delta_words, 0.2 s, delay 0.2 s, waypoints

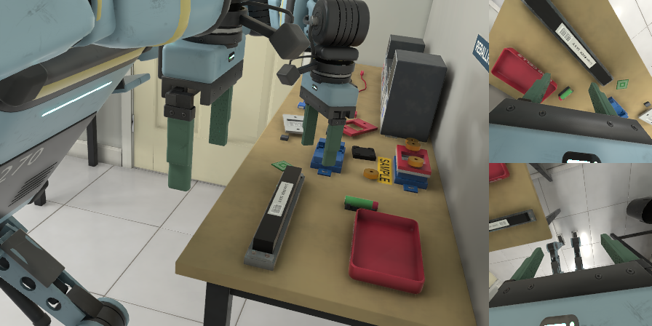R -26 211 463, 0 100 0, -26 0 -97, 110. L 156 311 747, 1 100 0, -29 0 96, 74. Base. Camera 446, 4 42 90, 100 -9 0

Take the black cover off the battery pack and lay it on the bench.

R right 0 L left 14 down 10 near 6 ccw 16 close 20 B500500500
